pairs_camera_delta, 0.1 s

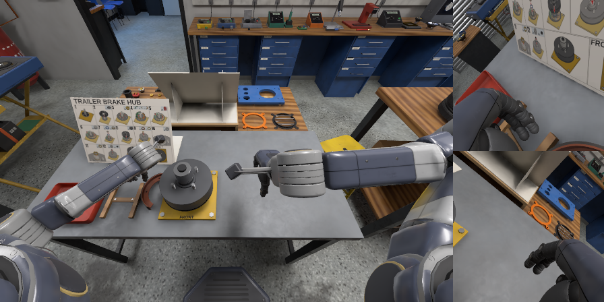R 100 79 501, 0 64 77, -1 -77 64, 76, tips 15 1 125, 24 92 125, 7 92 126, -10 40 66, -21 39 59. L -342 106 685, -3 64 77, 95 27 -18, 22, tips 15 -29 125, 24 -65 126, 6 -65 126, -10 -40 67, -21 -39 60. Base. Head 0 50. Camera 678, 0 -64 -77

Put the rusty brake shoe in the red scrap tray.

R: position x=+0 y=+0 z=+0 grip=+1 thumb thumb_x=+0 thumb_y=+0 thumb_z=+0 index index_x=+0 index_y=+0 index_z=+0 middle middle_x=+0 middle_y=+0 middle_z=+0 ring ring_x=+0 ring_y=+1 ring_z=+0 little little_x=+0 little_y=+0 little_z=+0 | L: position x=+0 y=+12 z=+16 grip=+1 thumb thumb_x=+0 thumb_y=+0 thumb_z=+0 index index_x=+0 index_y=+0 index_z=+0 middle middle_x=+0 middle_y=+0 middle_z=+0 ring ring_x=+0 ring_y=+0 ring_z=+0 little little_x=+0 little_y=+0 little_z=+0 | base forward=+0 left=+0 turn_left=+0.0
